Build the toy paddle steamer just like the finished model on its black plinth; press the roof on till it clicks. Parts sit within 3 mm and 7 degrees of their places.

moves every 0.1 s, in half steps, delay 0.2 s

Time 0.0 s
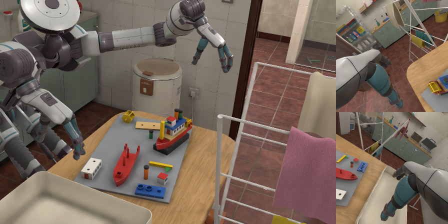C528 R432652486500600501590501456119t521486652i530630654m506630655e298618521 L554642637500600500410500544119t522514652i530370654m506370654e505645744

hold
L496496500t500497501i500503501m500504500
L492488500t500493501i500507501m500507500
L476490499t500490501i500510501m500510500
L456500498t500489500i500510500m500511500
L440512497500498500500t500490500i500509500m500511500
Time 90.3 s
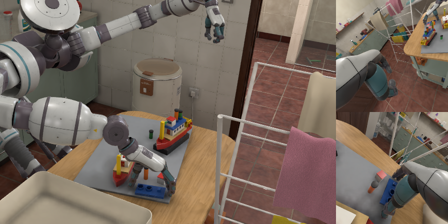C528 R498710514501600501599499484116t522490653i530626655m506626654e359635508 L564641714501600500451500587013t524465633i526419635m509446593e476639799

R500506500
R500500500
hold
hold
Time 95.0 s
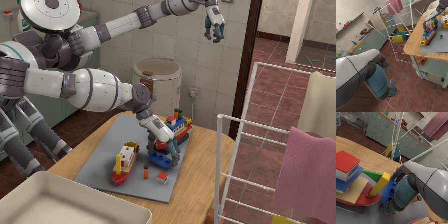C528 R507708555502600499578498437094t522502653i530616655m505616654e386618521 L564641714501600500451500587013t524465633i526419635m509446593e476639799

hold
hold
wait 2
R500502500
R500504500
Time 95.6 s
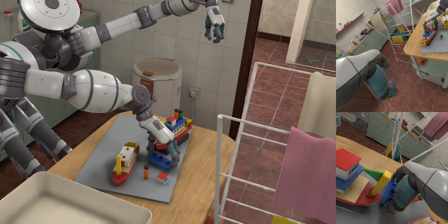C528 R507708555502600500578498437094t522502653i530616655m505616654e387618521 L564641714501600500451500587013t524465633i526419635m509446593e476639799

R500508500
R500508500
R500508500
R500508500
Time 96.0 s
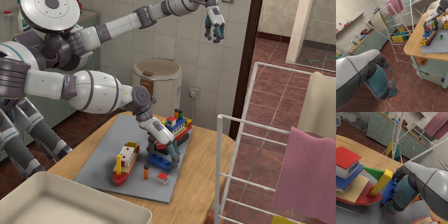C528 R507709555502600499578498437094t522502653i530616655m505616654e387618521 L564641714501600500451500587013t524465633i526419635m509446593e476639799

R500506500
R500506502
R500500500
hold
hold
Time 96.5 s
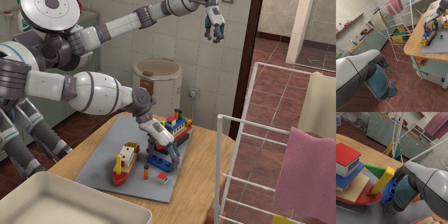C528 R507710555502600500578498437094t521502653i530616655m505616654e387619521 L564641714501600500451500587013t524465633i526419635m509446593e476639799

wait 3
Rt501515501i500490501m500494500
R500498502t500504500i500498500m500499500
Rt500499500i500501500m500501500
R500496500
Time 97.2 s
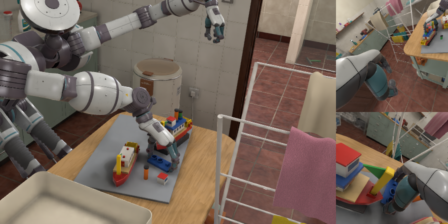C528 R507710555502600500578498437094t521502653i530616655m505616654e387619521 L564641714501600500451500587013t524465633i526419635m509446593e476639799

Ri500501500m500501500
R500496500t500500501m500501500
R500492500t500497500i500504500m500504500
R500486500t500492500i500507500m500506500
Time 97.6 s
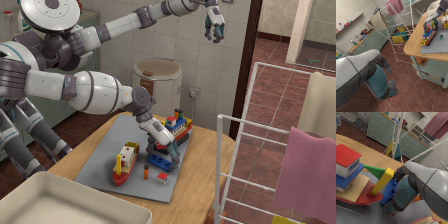C528 R507710555502600500578498437098t521499653i530618654m505618654e387619521 L564641714501600500451500587013t524465633i526419635m509446593e476639799

R500470498t500494500i500504500m500504500
R500458498t500497500
R502462498
R502476496
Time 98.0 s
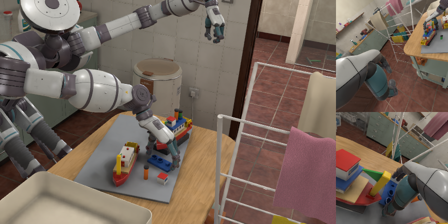C528 R507706555502600499578498437111t521493653i530624654m505623654e386617522 L564641714500600500451500587013t524465633i526419635m509446593e476639799

R502488496
hold
hold
hold
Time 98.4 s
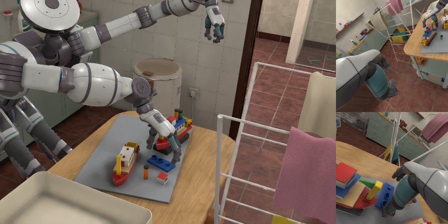C528 R508700554502600500578498437110t521493653i530623654m505623654e385614522 L564641714501600500451500587013t524465633i526419635m509446593e476639799

Rm500498500
Rt500499500i498502500m500482498
Rt500496499i495504499m501450480
Rt500494499i493505499m502442457
Rt500495499i494504499m503456445
hold
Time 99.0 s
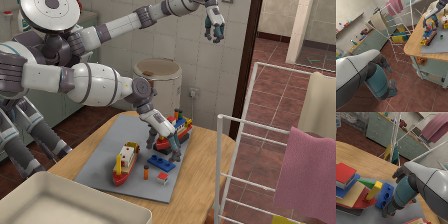C528 R508700554502600500578498437100t521491653i527625654m506598650e385614522 L564641714501600500451500587013t524465633i526419635m509446593e476639799

hold
Rm500499494
hold
R500498500500498500500t500503501i499497501
